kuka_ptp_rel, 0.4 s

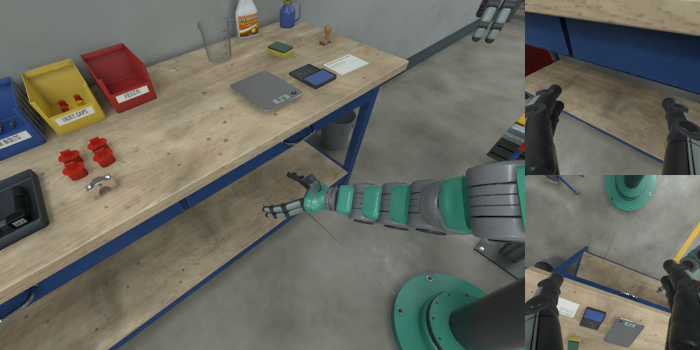R joints 5 1 2 20 -5 32 -89, 455 -279 427, 0 0 -100, 13 99 0, 126, tips 0 -75 146, 12 74 147, -12 74 147. L joints -34 17 28 27 -11 -18 59, 820 22 50, 92 -15 -37, -16 -99 0, 126, tips 0 76 145, 12 -74 147, -12 -74 146. Camera 697 451 649, 25 -60 -76, -94 -33 -5

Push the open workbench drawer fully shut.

END
